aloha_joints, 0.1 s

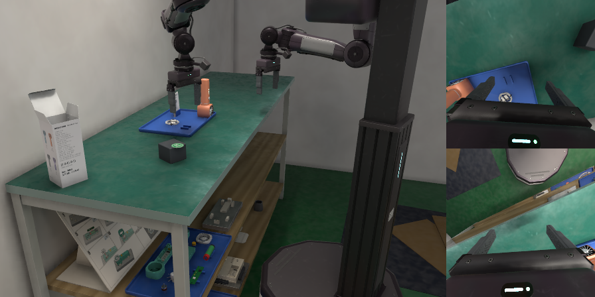R joints -6 -6 0 106 -30 -101 29, 411 -167 99, 0 0 -100, 0 100 0, 110. L joints 66 45 -88 85 -73 -15 128, 483 239 106, 0 0 -100, 0 100 0, 110. Torso joints 865. Base. Camera -417 1181 473, 57 -73 -38, -79 -62 0
[1.151, 0.785, -1.536, 1.487, -1.275, -0.269, 2.227, 1.00, -0.105, -0.097, 0.006, 1.845, -0.529, -1.763, 0.505, 1.00, 0.865, 0.000, 0.000, 0.000]

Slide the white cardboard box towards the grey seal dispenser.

[1.158, 0.791, -1.530, 1.501, -1.289, -0.267, 2.237, 1.00, -0.104, -0.105, 0.009, 1.857, -0.530, -1.778, 0.500, 1.00, 0.841, 0.000, 0.000, 0.000]
